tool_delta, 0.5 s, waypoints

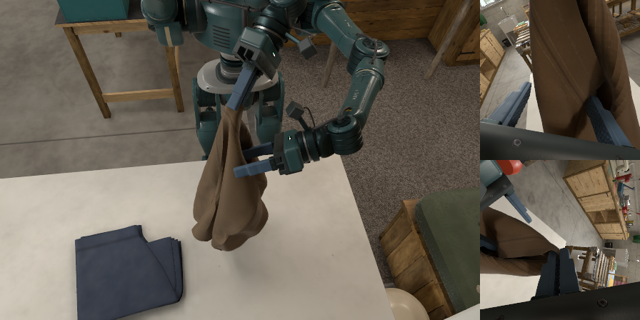R -8 470 458, -44 58 -68, -32 -81 -48, 3. L 7 604 421, -94 34 -7, 12 51 85, 75. Base. Camera 1086, 0 82 58, 100 0 0

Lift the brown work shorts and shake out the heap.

R500500499500500500499 L500500510 B500500500
